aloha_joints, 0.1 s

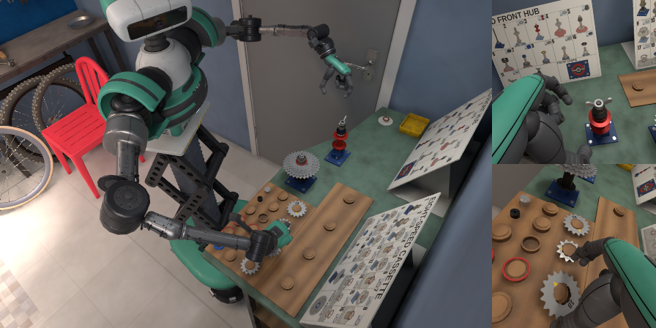R joints 80 71 -111 88 135 -48 -66, 400 -303 63, -23 12 -97, 49 87 -1, 88, tips 15 -5 124, 24 98 126, 6 98 125, -10 40 66, -22 39 60. L joints 45 59 -39 101 79 -60 25, 525 213 251, -8 -42 -90, -98 19 -1, 40, tips 15 -9 117, 15 -85 118, 6 -43 75, -9 -40 66, -21 -39 60. Torso joints 382. Base. Camera 567 -792 995, -26 62 -74, 95 28 -10
[0.792, 1.036, -0.675, 1.767, 1.384, -1.046, 0.444, 0.42, 0.015, -0.009, 0.117, 0.015, -0.085, 0.118, 0.006, -0.043, 0.075, -0.009, -0.040, 0.066, -0.021, -0.039, 0.060, 1.388, 1.231, -1.933, 1.534, 2.348, -0.841, -1.158, 0.92, 0.015, -0.005, 0.124, 0.024, 0.098, 0.126, 0.006, 0.098, 0.125, -0.010, 0.040, 0.066, -0.022, 0.039, 0.060, 0.382, 0.000, 0.000, 0.000]

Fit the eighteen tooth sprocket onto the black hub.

[0.791, 1.036, -0.675, 1.766, 1.384, -1.045, 0.443, 0.42, 0.016, -0.009, 0.117, 0.015, -0.084, 0.118, 0.006, -0.043, 0.075, -0.009, -0.040, 0.065, -0.021, -0.039, 0.060, 1.369, 1.146, -1.934, 1.415, 2.412, -0.966, -1.306, 0.91, 0.015, -0.005, 0.124, 0.024, 0.098, 0.125, 0.006, 0.098, 0.125, -0.010, 0.040, 0.066, -0.021, 0.039, 0.060, 0.382, 0.000, 0.000, 0.000]
